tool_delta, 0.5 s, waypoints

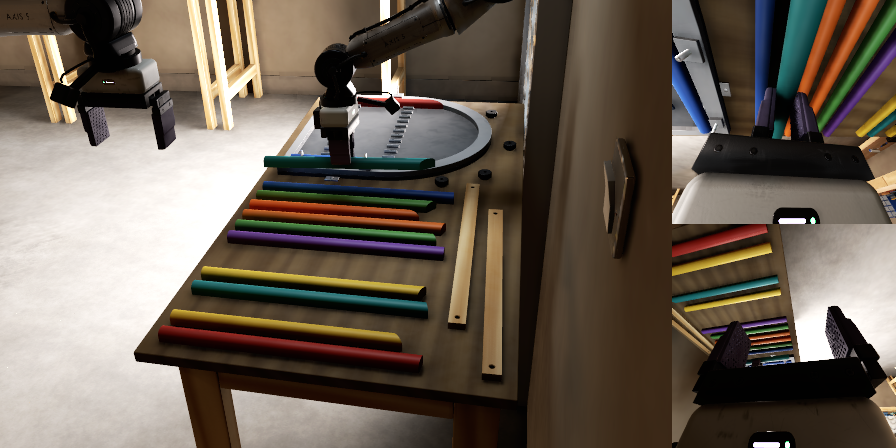R -309 371 910, 0 100 0, -97 0 24, 94. L -19 567 1232, 2 99 -11, -24 -10 -97, 21. Base. Camera 669, -3 50 86, 100 6 0

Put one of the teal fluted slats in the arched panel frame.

R500500500 L507336488495502500479 B500500500
